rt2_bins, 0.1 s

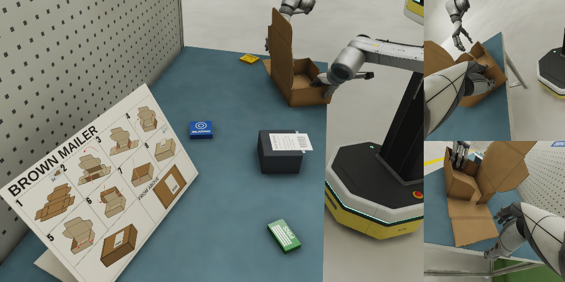R 567 -304 904, 11 10 -99, 73 67 14, 84, tips 12 10 136, 27 113 133, 7 108 136, -12 104 131. L 570 146 885, 1 0 -100, 15 99 0, 10, tips 25 -82 120, 30 -108 131, 5 -108 141, -19 -105 134. Base. Camera 1214 1033 1540, -19 -75 -63, -97 24 0

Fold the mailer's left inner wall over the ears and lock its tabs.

0 128 128 128 128 128 128 103 131 144 121 130 136 120 128 141 118 125 140 121 128 128 128 128 128 128 255 128 128 128 128 128 128 128 128 128 128 128 128 128 128 128
